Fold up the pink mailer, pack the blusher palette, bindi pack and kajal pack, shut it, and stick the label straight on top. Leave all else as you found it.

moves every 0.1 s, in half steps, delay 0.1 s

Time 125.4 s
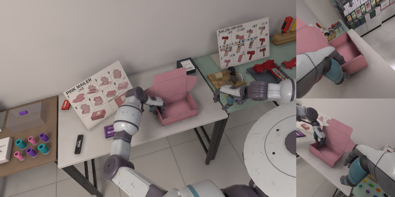C550 R580743434480598499453491588041t521527654i530589655m505589654e713687372 L483782452500600500406500465004t521452651i531429654m506427654e438730338

R560492513490496492500
R532498507
R511500502498498498500 Lt504475490
hold
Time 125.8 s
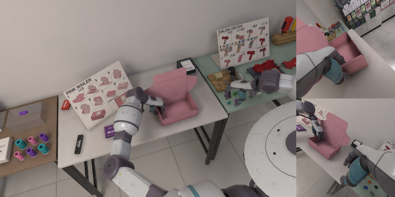C550 R594740436485598492450500586041t521527654i530589655m505589654e718681365 L484782452500600500406500465004t521452651i531429654m506427654e438731338

hold
hold
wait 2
L502502498
hold
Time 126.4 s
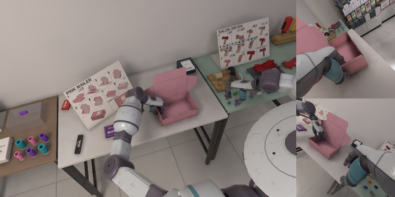C550 R594740436485598491449500586041t521527654i530589655m505589654e718681365 L483782452500600500406500465004t522452651i531429654m506427654e438731338

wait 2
Lt502487496i499510497m500505498
Lt500500501i500501500m500501500
Lt500501500i500499500m500499500
hold
Lt500500499i500499499m500499499
Lm500499500
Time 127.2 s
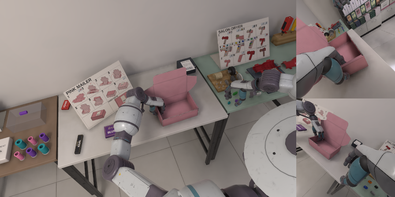C550 R595741436485598491449500586041t521527654i530589655m505589654e718681365 L484782451500600500406500465007t521455652i531428654m506426654e438731338

Lt500505500i500495500m500495500
Lt500512501i500489501m500491501
Lt500515501i499485501m500489500
Lt500514501i499487500m500488500
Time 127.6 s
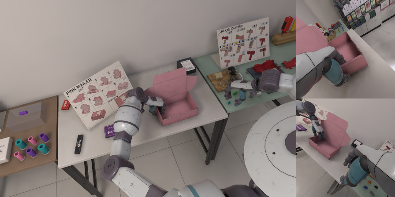C550 R594741436485598491449500586041t521527654i530589655m505589654e718681365 L484782451500600500406500465023t521463652i531419654m506419654e438731337

Lt500512501i500489500m500489500
Lt500512500i500490500m500489500
Lt500512500i500490500m500489500
Lt500512500i500490500m500489500
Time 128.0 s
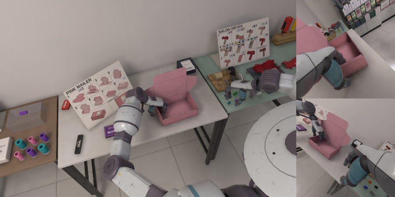C550 R594741436485598491449500586041t521527654i530589655m505589654e718681365 L484782451500600500406500465054t521479653i530404654m506404654e438731337

Lt500511500i500489500m500489500
Lt500511500i500489500m500489500
Lt500511500i500489500m500489500
Lt500511500i500489500m500489500
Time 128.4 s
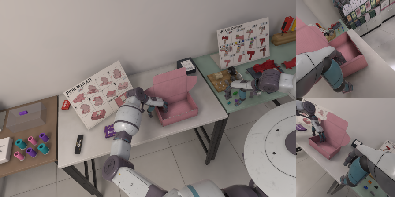C550 R594741436485598491449500586041t521527654i530589655m505589654e718681365 L484782451500600500406500465083t521493653i530390654m506390654e438731337

Lt501511500i500489500m500489500
Lt500509500m500493500
Lt500505500
hold
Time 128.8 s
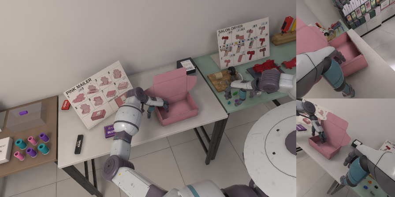C550 R594741436485598491449500586041t521527654i530589655m505589654e718681365 L484782451500600500406500465108t521506653i530378654m506378654e438731337

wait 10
L500482498
L502452491e483478496
L499426486500498500500
L494416481500494500500
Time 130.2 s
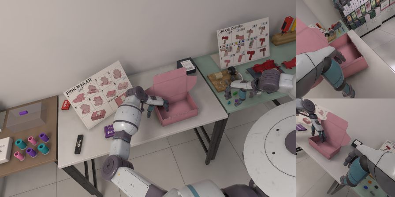C550 R594741436485598491449500586041t521527654i530589655m505589654e718681365 L484780451500600500407500465109t521507653i530377654m506378654e437729337

R500502500 L469430470498482500500
L431446458500464500500
L400466446500450500500
L389476442500442498500
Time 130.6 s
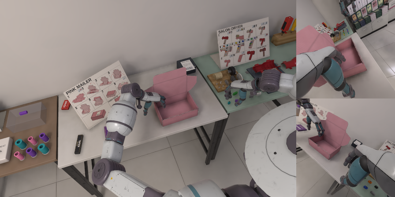C550 R595741436485598491449500586041t521527654i530589655m505589654e718681365 L479764446499600500410499456109t521507653i530377654m506378654e427724329

L390486448500442500500e438480395
L397500459500442502500e449478407
L401512470501442504500
L404522480499442504500
